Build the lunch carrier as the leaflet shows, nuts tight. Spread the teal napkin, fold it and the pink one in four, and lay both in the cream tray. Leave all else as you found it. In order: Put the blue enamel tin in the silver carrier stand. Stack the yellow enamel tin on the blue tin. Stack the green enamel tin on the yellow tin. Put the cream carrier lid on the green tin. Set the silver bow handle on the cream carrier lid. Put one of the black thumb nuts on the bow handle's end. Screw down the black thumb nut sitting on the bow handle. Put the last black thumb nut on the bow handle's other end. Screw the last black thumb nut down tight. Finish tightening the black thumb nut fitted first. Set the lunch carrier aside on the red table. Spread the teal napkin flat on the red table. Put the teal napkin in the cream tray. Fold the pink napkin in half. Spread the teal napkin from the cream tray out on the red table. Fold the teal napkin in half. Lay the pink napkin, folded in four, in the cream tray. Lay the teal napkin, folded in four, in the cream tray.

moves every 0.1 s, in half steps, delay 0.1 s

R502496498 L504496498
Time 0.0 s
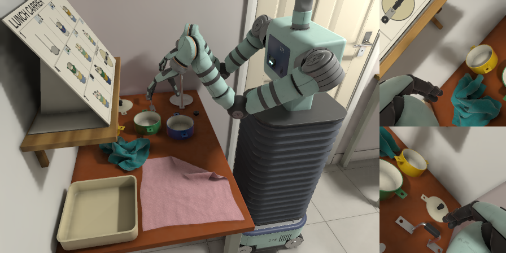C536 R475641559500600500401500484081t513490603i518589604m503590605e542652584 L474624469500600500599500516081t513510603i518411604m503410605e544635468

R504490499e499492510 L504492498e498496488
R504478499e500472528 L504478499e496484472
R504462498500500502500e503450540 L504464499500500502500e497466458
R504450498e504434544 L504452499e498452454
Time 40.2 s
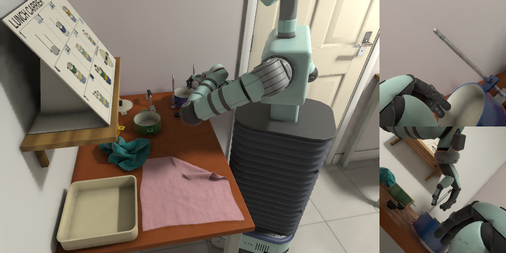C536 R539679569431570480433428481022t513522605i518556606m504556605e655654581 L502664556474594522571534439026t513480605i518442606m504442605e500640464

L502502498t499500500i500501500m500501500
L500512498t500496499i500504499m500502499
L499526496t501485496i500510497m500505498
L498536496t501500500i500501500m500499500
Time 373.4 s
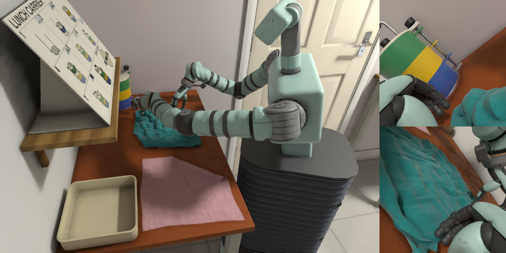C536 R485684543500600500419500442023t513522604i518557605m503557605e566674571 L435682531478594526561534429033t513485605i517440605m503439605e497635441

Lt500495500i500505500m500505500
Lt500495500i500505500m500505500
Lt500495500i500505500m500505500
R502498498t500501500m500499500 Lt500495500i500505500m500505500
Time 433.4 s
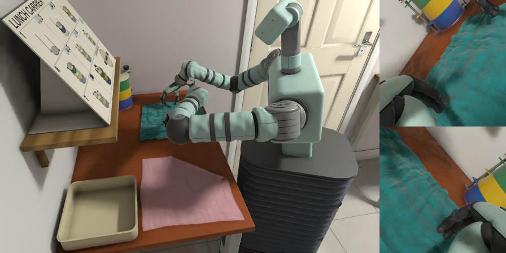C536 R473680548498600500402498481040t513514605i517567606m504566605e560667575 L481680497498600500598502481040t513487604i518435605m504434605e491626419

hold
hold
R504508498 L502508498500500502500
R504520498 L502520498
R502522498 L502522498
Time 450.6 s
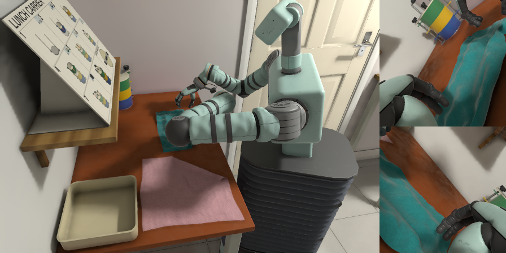C536 R492673530482598497405482475038t512514604i518565605m503565605e571674575 L500673483481598497594517469038t512486605i518435605m503436605e491624415

hold
Lt500499500i500501500
L494490501502504498500t500504500i500496500m500496500
L482480504500510498500
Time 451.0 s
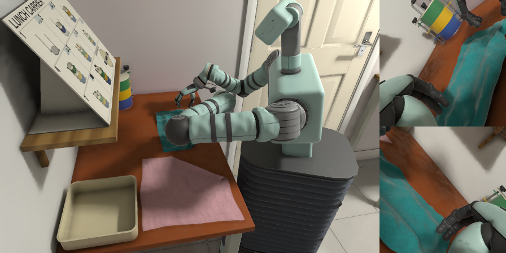C536 R491673530482598497405482475038t512514604i518565605m503565605e571673575 L500673483481598496594517469038t512486605i518435605m503436605e491624415

L469468510499518496500m500496500
L453456514499528494500
L444448517497534494500
L442446519498536496500
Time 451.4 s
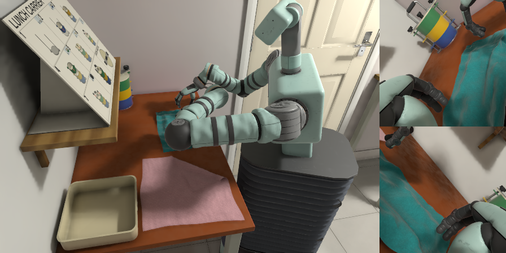C536 R491673530482598497405482475038t512514604i518565605m503565605e571673575 L493667486485599498589513457046t512490605i518431605m503432605e491623408

L439452528499536496500
L438462536499536494500
L441474544499536496500
L444486550499538496500
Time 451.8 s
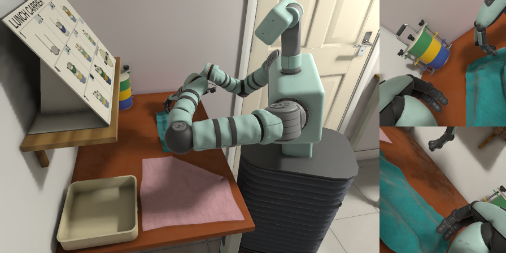C536 R492673530482598497405482475038t512514604i518565605m503565605e571673575 L479657492489599500575508434046t512490605i518431605m503431605e491620402

L456502548499538494500
L473516540499536494500
L497532527499536496500
L522546513499536496500
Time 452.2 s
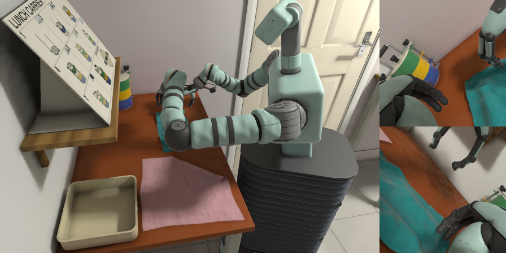C536 R491673530482598497405482475038t512514604i518565605m503565605e571673575 L469657502494600501554504416046t512490605i518431605m503431605e491623408

L536554501499536494500
L544556496499534494500
L540548495499526496500
L530534496499518496500
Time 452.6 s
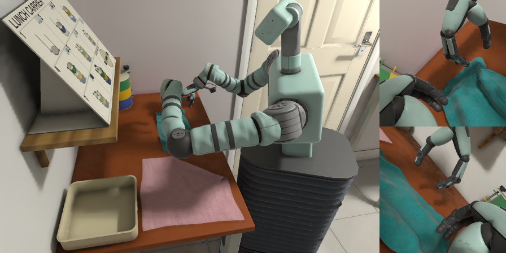C536 R491673530482598497405482475038t512514604i518565605m503565605e571673575 L476669504498600502530502405046t512490605i518431605m503431605e492632408

L520518497500510498500
L508504497500504500500
L502498498
hold
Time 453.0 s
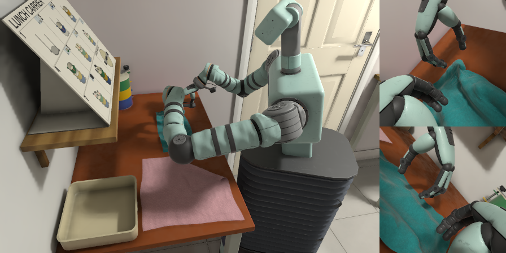C536 R491673530482598497405482475038t512514604i518565605m503565605e571673575 L480674503500600502521502402046t512490605i518431605m503431605e493635407

hold
L502506498
L502522500
L502532500
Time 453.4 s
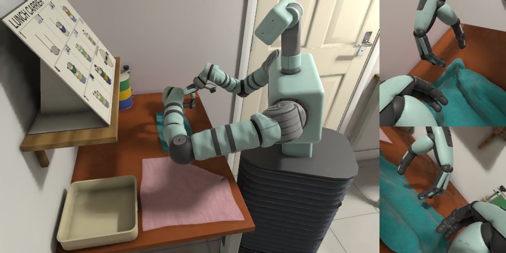C536 R491673530482598497405482475038t512514604i518565605m503565605e571673575 L480676503500600502521502402046t512490605i518431605m503431605e493636407

L504538498498500500500
L504534498
L502526500
L502518500
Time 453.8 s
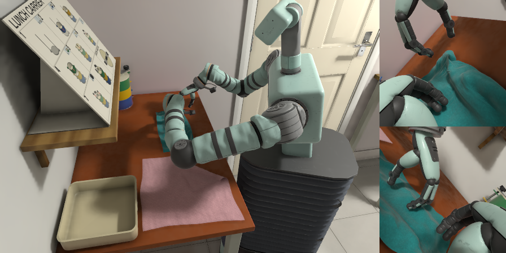C536 R491673530482598497405482475038t512514604i518565605m503565605e571673575 L480684503500600501521501402046t512490605i518431605m503431605e495640407

L502514498
L502508498
L502504498
hold
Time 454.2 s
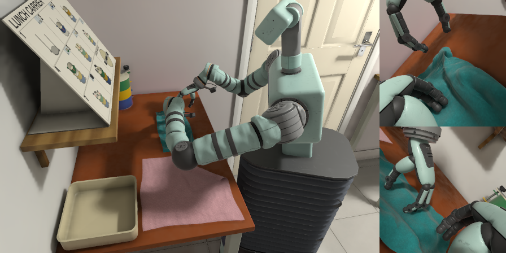C536 R492673530482598497405482475038t512514604i518565605m503565605e571673575 L480686503500600501521501402046t512490605i518431605m503431605e495642408

Lt501500500
Lt501499500i500501500m500501500
Lt501494500i500505500m500505500
Lt501495500
Li500505500m500505500
Lt500495500i500505500m500505500
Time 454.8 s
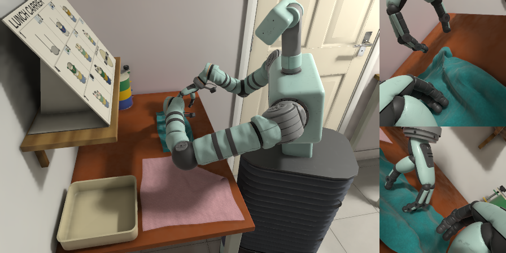C536 R492673530482598497405482475038t512514604i518565605m503565605e571673575 L480686503500600501521501402042t512489605i518434605m503434605e495642408

Li500505500m500505500
Lt500495500i500505500m500505500
Li500505500m500505500
Lt501495500i500505500m500505500
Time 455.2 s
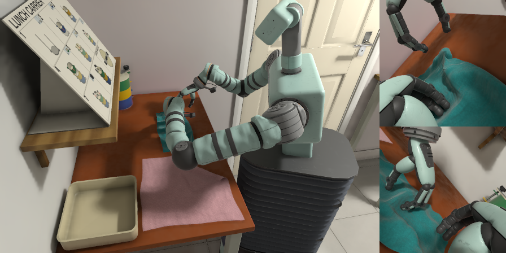C536 R492673530482598497405482475038t512514604i518565605m503565605e571673575 L480686503500600501521501402036t512487605i518439605m503439605e495642408

Lt501495500i500505500m500505500
Lt501494500i500505500m500505500
Li500505500m500505500
Lt500494500i500505500m500505500
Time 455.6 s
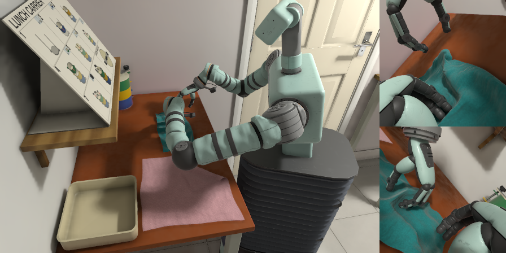C536 R492673530482598497405482475038t512514604i518565605m503565605e571673575 L480686503500600501521501402027t512485605i518445605m503445605e495642408

Lt500494500i500506500m500505500
Lt500493500i500506500m500505500
Lt500493500i500506500m500505500
Lt501492500i500506500m500505500
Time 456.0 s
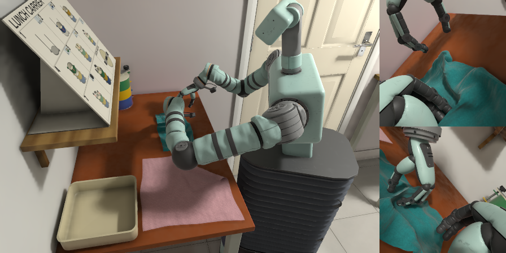C536 R492673530482598497405482475038t512514604i518565605m503565605e571673575 L480686503500600501521501402017t512481605i518451606m503451605e495642408

Lt501492500i500506500m500505500
Lt501491500i500507499m500506500
Lt501491499i500507498m500506499
Lm500506499
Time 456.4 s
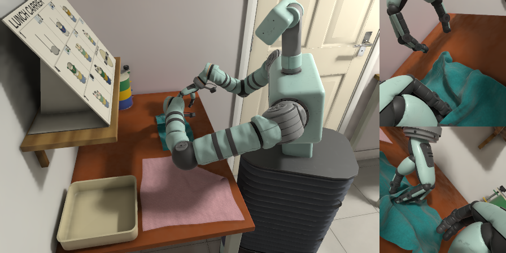C536 R492673530482598497405482475038t512514604i518565605m503565605e571673575 L480686503500600501521501402006t512475605i518457606m503456606e495642408

Lt501491498i499504499m501503499
Lt501488496i499506497m501503498
Lt501487497m501503498
hold
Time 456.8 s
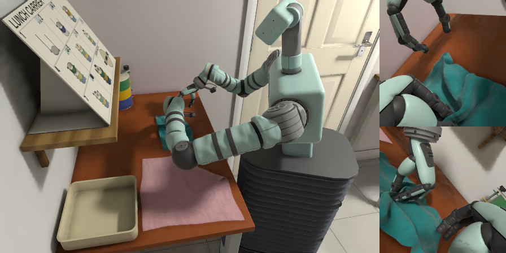C536 R492673530482598497405482475038t512514604i518565605m503565605e571673575 L480686503500600501521501402001t512473605i518460605m504459606e495642408

Li499506498
hold
hold
hold
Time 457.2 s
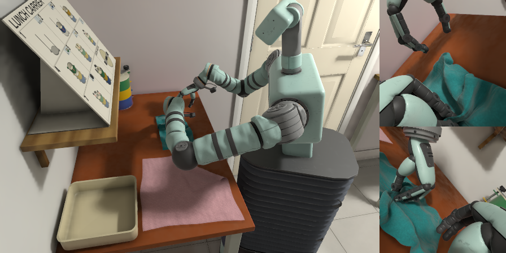C536 R492673530482598497405482475038t512514604i518565605m503565605e571673575 L480686503500600501521501402000t513472606i518460605m504459606e495642408

L502490498
L500472498
L500456500
L504450499m500503499
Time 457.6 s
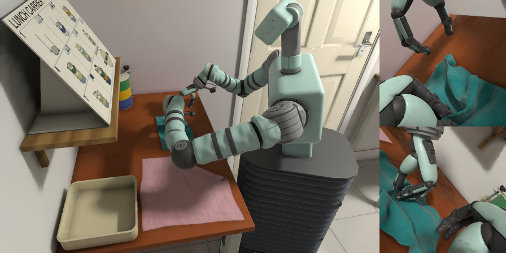C536 R491673530482598497405482475038t512514604i518565605m503565605e571673575 L480684503500600501521501402000t512472606i517461605m504460605e495641408

L504454498
L502464498
L502480498
L502492500
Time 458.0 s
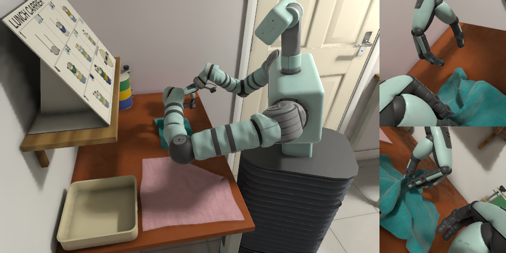C536 R492673530482598497405482475038t512514604i518565605m503565605e571673575 L480675503500600501521501402000t512471606i517461605m504461605e493635407

hold
hold
hold
hold
L499482496
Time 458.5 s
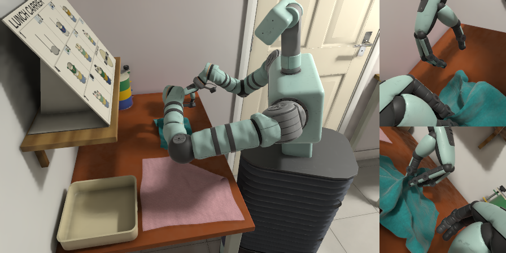C536 R491673530482598497405482475038t512514604i518565605m503565605e571673575 L480674503500600501521501402000t512471606i517461605m504461605e493635407

L499466494
L499456492
L499452492
L499456494
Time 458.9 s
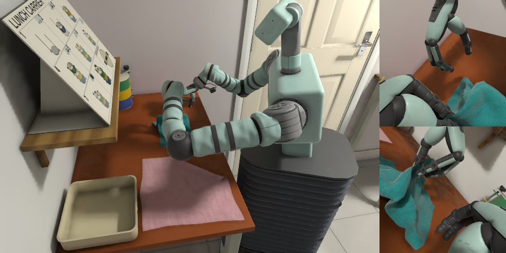C536 R491673530482598497405482475038t512514604i518565605m503565605e571673575 L479667502500600501521501402000t512471606i517461605m504461605e492631407

L501466496
L502480498
hold
hold
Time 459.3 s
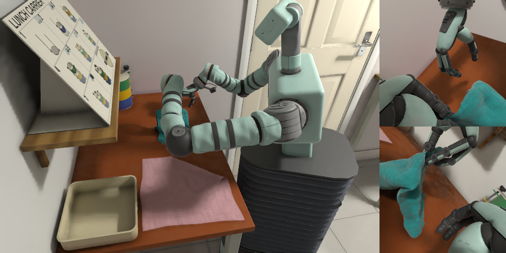C536 R491673530482598497405482475038t512514604i518565605m503565605e571673575 L479661502500600501521501402000t512471606i517461605m504461605e492627406

hold
hold
L498484484501494504500
L494468467499488506500
L487450447499480510500
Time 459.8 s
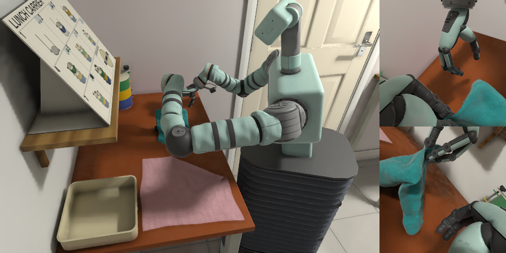C536 R491673530482598497405482475038t512514604i518565605m503565605e571673575 L478660500498600501524501403000t512471606i518461605m504461605e492626405

L481440434500472514500
L481444428500466514500
L480454426502464512500
L478470426503464510500
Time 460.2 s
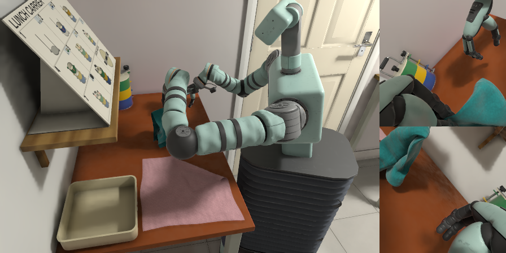C536 R492673530482598497405482475038t512514604i518565605m503565605e571673575 L474648485488599499545505411000t512471606i518461605m504461605e493617393

L479482428505466509500
L479488430507466507500
L479488428507464507500
L479488428507464507500
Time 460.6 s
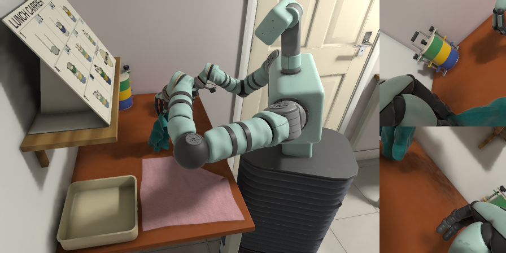C536 R491673530482598497405482475038t512514604i518565605m503565605e571673575 L469645469482598500566512426000t512471606i518461605m504461605e499612380

L479488430507464507500
L479488430505464507500
L479490430505464509500
L479490430507464509500
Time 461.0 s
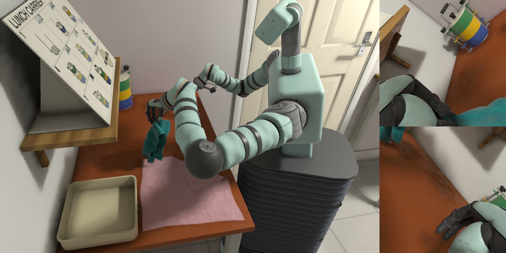C536 R491673530482598497405482475038t512514604i518565605m503565605e571673575 L464643453476597500583520448000t512471606i517461605m504461605e506610369

L479488430507464507500
L481488432507464507500
L481488430505464509500
L479488430505464509500
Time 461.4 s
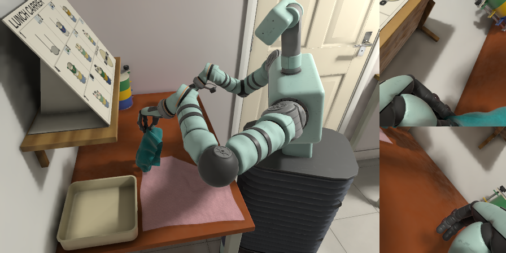C536 R491673530482598497405482475038t512514604i518565605m503565605e571673575 L459641438471596498592528473000t512471606i517461605m504461605e514607361

L477490428507464507500
L476492420507466507500
L473494413507470507500
L472498411505476505500
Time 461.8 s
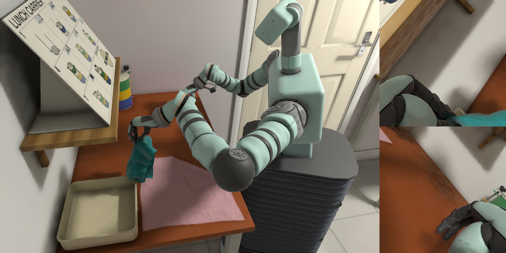C536 R491673530482598497405482475038t512514604i518565605m503565605e571673575 L453639421466594495594534500000t512471606i517461605m504461605e521604355

L475500412503482506500
L475500416503488506500
L474504419503488506500
L472516425502490504500
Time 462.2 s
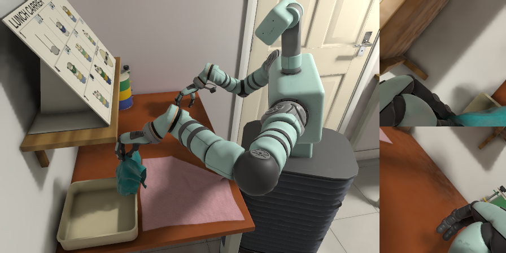C536 R491673530482598497405482475038t512514604i518565605m503565605e571673575 L447640401463593494592537513000t512471606i518461605m504461605e531600350

L472532437502492504500
L473552461502494502500
L476564483
L473564493
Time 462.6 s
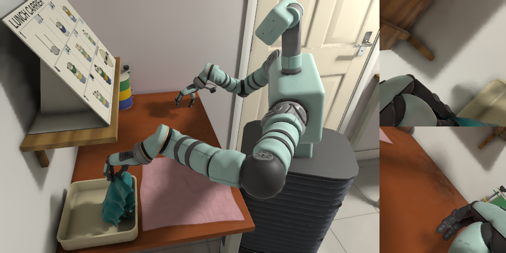C536 R491673530482598497405482475038t512514604i518565605m503565605e571673575 L440650390462592494591538518000t512471606i518461605m504461605e534600348

L469558496
L465550494500500498500e466536514
L461544493
L459540495500500498500
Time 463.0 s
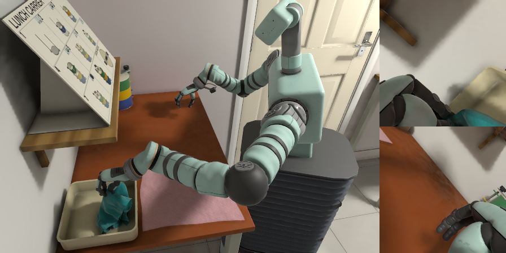C536 R491673530482598497405482475038t512514604i518565605m503565605e571673575 L432663388463593493591537518000t512471606i518461605m504461605e528608350

L459540493500500498500
L459538493500500498500
L459538493502500498500
L459538493
